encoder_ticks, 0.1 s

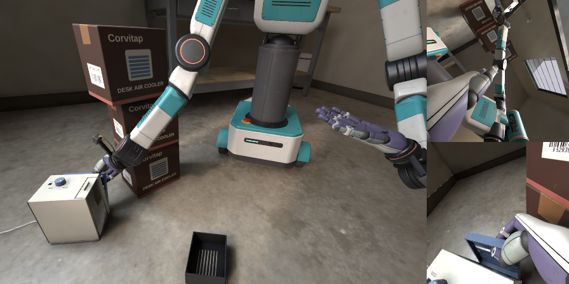R joints 56 4 75 26 66 39 14, 500 -546 122, 51 -60 -62, -86 -43 -29, 1, tips 14 39 121, 20 53 120, 4 56 123, -12 50 120, -27 52 107. L joints 25 31 -20 69 151 -111 77, 420 187 456, 4 -35 93, 33 89 32, 27, tips 56 -104 74, 27 -141 92, 5 -150 97, -17 -142 92, -40 -121 80. Torso joints 9. Camera 919 -44 575, -85 -19 -49, -24 97 5
2687,2092,2896,2343,2802,2497,2203,1,14,39,121,20,53,120,4,56,123,-12,50,120,-27,52,107,2335,2400,1819,2834,3762,790,2922,27,56,-104,74,27,-141,92,5,-150,97,-17,-142,92,-40,-121,80,9

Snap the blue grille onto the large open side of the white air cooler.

2688,2101,2894,2324,2805,2482,2218,0,17,58,113,20,42,117,4,49,120,-12,51,120,-28,52,107,2335,2400,1819,2834,3762,790,2922,27,55,-104,74,27,-141,92,5,-149,98,-17,-142,92,-40,-120,80,9
